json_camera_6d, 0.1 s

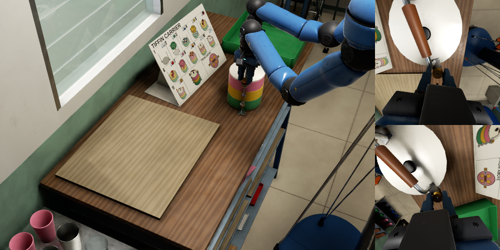R 269 -306 1924, 0 74 68, -78 -42 46, 25. L 231 -186 1796, 0 73 68, 79 42 -45, 30. Base. Camera 2122, 0 -73 -68
{"right": {"position": [0.269, -0.306, 1.924], "rotation": [-0.623, 0.529, -0.576, -0.782, -0.423, 0.457], "gripper": 0.025}, "left": {"position": [0.231, -0.186, 1.796], "rotation": [0.619, -0.532, 0.578, 0.785, 0.423, -0.452], "gripper": 0.030}, "base": [0.000, 0.000, 0.000]}

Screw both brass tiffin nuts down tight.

{"right": {"position": [0.268, -0.305, 1.924], "rotation": [-0.200, 0.665, -0.720, -0.980, -0.136, 0.147], "gripper": 0.040}, "left": {"position": [0.231, -0.185, 1.796], "rotation": [0.195, -0.665, 0.721, 0.981, 0.135, -0.141], "gripper": 0.040}, "base": [0.000, 0.000, 0.000]}
